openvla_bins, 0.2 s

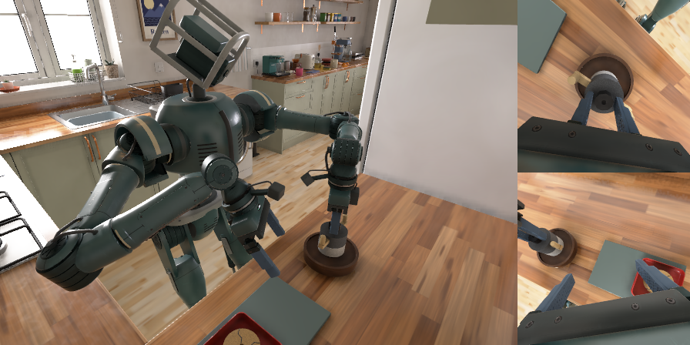R 36 161 607, 53 79 33, -15 47 -87, 110. L 202 137 765, 0 89 46, 30 -44 84, 38. Base. Camera 596, 0 -88 -47

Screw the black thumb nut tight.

128 128 128 128 128 128 255 128 128 128 128 57 91 87 128 128 128
